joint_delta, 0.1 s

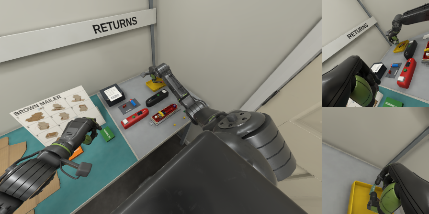R joints 33 28 -6 75 13 -56 19, 650 -419 75, 27 -7 -96, 91 -30 27, 10, tips 18 28 107, 18 62 108, 7 45 62, -10 42 56, -22 42 51. L joints 45 45 -62 136 23 -52 44, 406 15 180, 33 -35 -88, -63 61 -48, 0, tips 21 -44 80, 17 -47 124, 6 -44 74, -10 -40 66, -22 -38 60. Torso joints 452. Base. Head -39 52. Camera 83 -47 594, 48 -39 -78, -62 -78 0

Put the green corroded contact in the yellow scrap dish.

R497478497445468564514490t499503497i501492496m500500500r500500500l500500500 L500500500501500500500500t500500500i500499500m500500500r500500500l500499501 B500500500
